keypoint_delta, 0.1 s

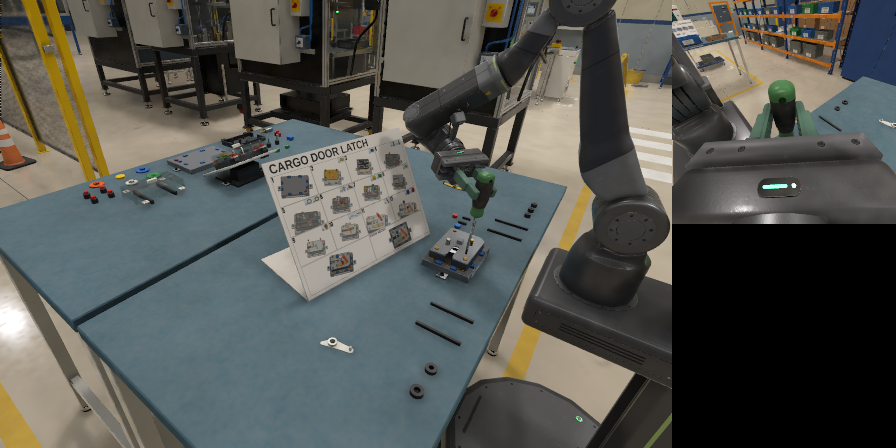R 309 334 694, 28 24 -93, -96 0 -29, 32. Base. Camera 553, 1 52 86, 100 -2 0

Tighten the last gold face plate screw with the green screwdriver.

R501500500470499491530499509 B500500500
